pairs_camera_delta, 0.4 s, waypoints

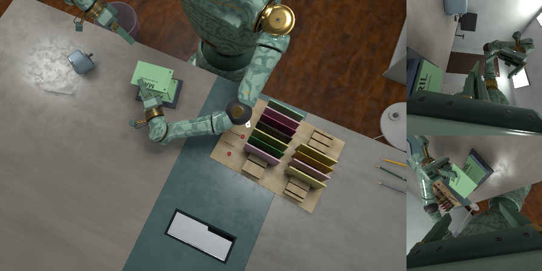R -274 -354 1147, 59 46 66, -44 -50 74, 110. L -234 -197 1213, -40 -89 21, 10 -26 -96, 5. Base. Camera 1991, -2 -26 -96

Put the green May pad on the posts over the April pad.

R: position x=+1 y=+0 z=+1 rotation rx=+0.2 ry=+0.2 rz=-0.2 | L: position x=+8 y=+4 z=+1 rotation rx=-0.4 ry=-0.2 rz=+0.2 grip=-4 | base forward=+0 left=+0 turn_left=+0.0
